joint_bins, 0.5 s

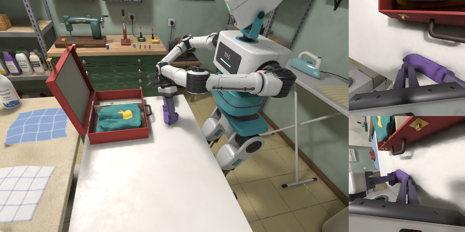R joints 47 67 -74 105 128 -46 17, 389 -140 33, 2 83 -56, -19 -54 -82, 4. L joints 88 -11 -105 69 -82 101 99, 383 -14 45, -14 42 -90, 29 -85 -44, 9. Torso joints 344. Base. Camera 618 729 681, -24 -74 -63, -96 26 7

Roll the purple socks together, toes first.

128 128 128 128 128 128 128 0 128 137 126 142 131 130 137 13 128 128 128 128
